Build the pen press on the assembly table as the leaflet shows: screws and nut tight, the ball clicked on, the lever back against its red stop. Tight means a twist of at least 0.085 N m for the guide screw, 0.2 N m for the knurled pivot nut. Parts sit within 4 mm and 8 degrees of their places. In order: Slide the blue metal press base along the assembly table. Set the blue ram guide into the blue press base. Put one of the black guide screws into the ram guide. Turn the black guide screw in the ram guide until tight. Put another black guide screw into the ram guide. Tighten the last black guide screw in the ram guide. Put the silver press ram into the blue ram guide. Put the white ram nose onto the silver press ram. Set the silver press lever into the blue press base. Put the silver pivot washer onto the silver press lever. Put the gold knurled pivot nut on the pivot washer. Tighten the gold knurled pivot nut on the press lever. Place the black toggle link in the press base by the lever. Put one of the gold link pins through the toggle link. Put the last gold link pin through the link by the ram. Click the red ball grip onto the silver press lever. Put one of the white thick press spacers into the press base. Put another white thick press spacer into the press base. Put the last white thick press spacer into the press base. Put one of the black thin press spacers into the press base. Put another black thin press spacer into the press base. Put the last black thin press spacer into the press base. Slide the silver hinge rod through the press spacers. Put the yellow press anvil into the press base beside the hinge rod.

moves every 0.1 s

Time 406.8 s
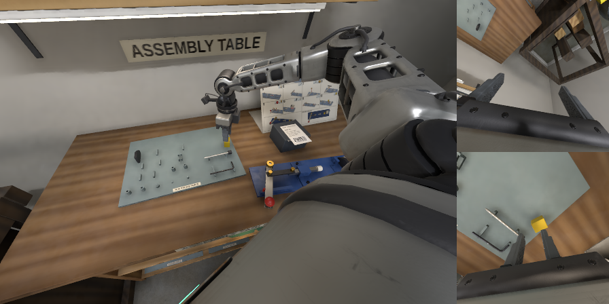C548 R495603367500600503528497596033e561524339 L375476248460588525435492425110e401475182 E461548

B500500562
R499500500 B500500567
L500500499 B500500566
B500500560
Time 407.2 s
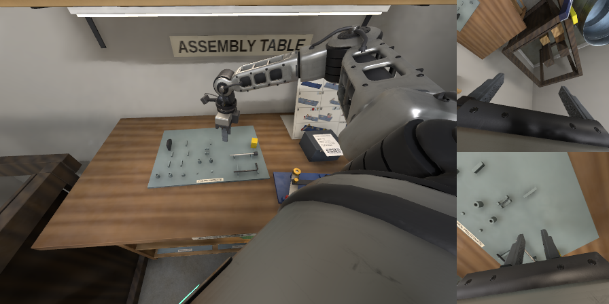C548 R495603367500600503528497596033e561524339 L374476247460588525435492425110e401475182 E461548

B500500550
R501500500 L501500501 B500500536
B500500520
R501500500
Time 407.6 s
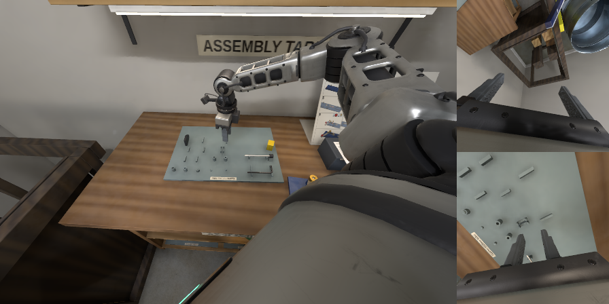C548 R495603367500600503528497596033e559524340 L375476247460588525435492425110e402475180 E461548

R502500500 L500500502
hold
hold
hold
hold
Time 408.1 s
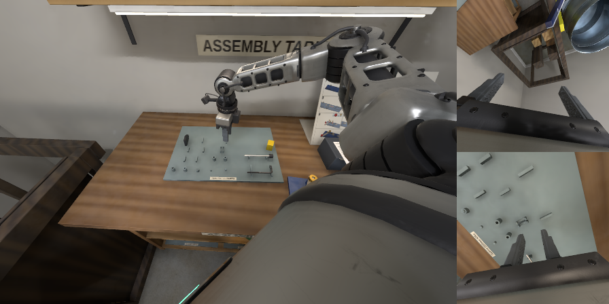C548 R496603366500600503527497596033e559524340 L374476248460588525435492425110e402475180 E461548

hold
R487500502500511500500
R472500505500523500500
R460500507499532500500
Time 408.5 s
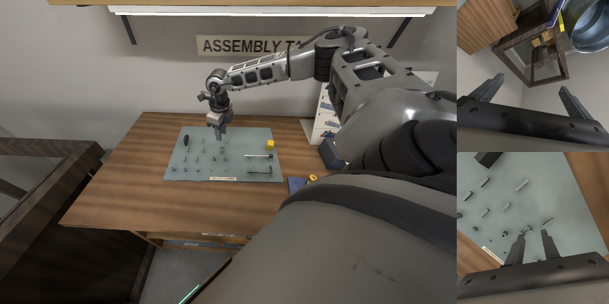C548 R487603368501600503549497587033e553524342 L374476248460588525435492425110e402475180 E461548

R453500508499538500500
R450500508499540501500
R450500508500541501500
R450500508500541500500
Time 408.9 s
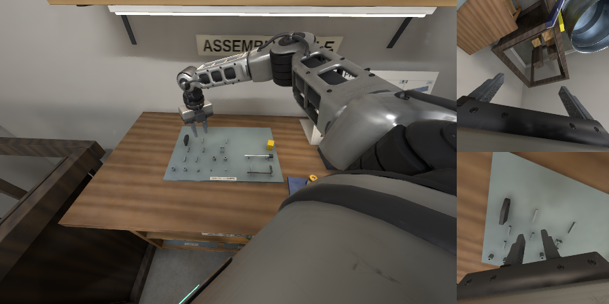C548 R465603372501600500591499542033e531527343 L374476248460588525435492425110e402475180 E461548

R452500508499539500500
R461502506500531501500
R473504504501522501500
R488503503500512500500
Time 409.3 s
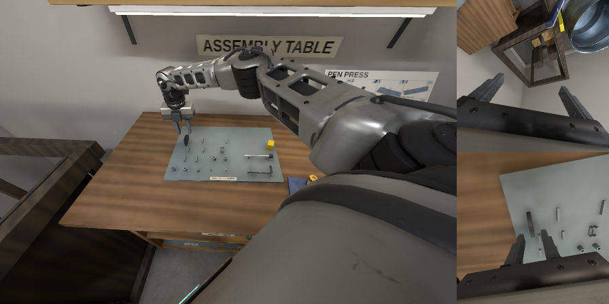C548 R451604374501600499600499501033e511531338 L374476248460588525435492425110e402475180 E461548

R497501502
hold
R500500500
R500501500
R500507501501500501500
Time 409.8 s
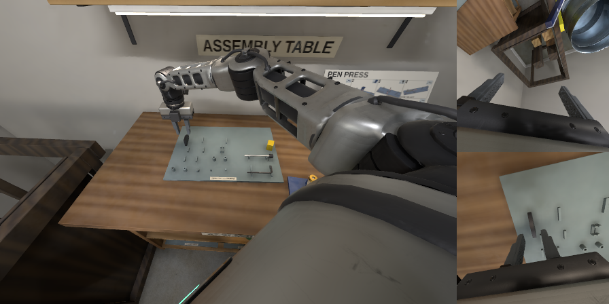C548 R450604374501600499600499500033e509532338 L374476248460588525435492425110e402475180 E461548

R500514501502501501500
R501515500
R500511500
R500507500
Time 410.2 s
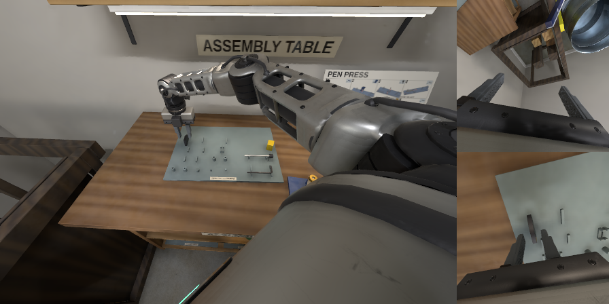C548 R450610375500600500600500499033e509535337 L374476248460588525435492425110e402475180 E461548

R500504500
hold
hold
R500500500500500500467
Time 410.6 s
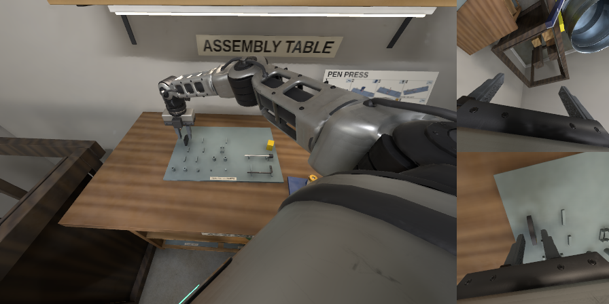C548 R450611375500600500600500499033e509535337 L374476248460588525435492425110e402475180 E461548

hold
hold
hold
R500499500
